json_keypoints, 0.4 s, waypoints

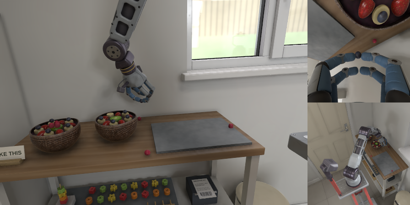R 539 -608 128, -33 -38 -86, 76 -65 0, 11, tips 18 -14 130, 18 13 130, -18 9 129, -18 -9 129. Camera 559 118 329, -8 -95 -29, -99 10 -5
{"arm": {"points": [578.6, -562.6, 231.7, 527.0, -598.5, 128.4, 550.2, -618.5, 128.3], "thumb": [18.4, -13.9, 130.2], "index": [18.4, 12.8, 130.4], "middle": [-18.4, 9.3, 129.4], "ring": [-18.4, -8.9, 129.1]}}

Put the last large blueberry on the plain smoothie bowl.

{"arm": {"points": [678.6, -553.1, 234.5, 631.0, -592.5, 131.1, 646.2, -605.6, 131.0], "thumb": [18.4, -11.9, 129.9], "index": [18.4, 10.0, 129.2], "middle": [-18.4, 9.2, 129.5], "ring": [-18.4, -8.0, 129.6]}}
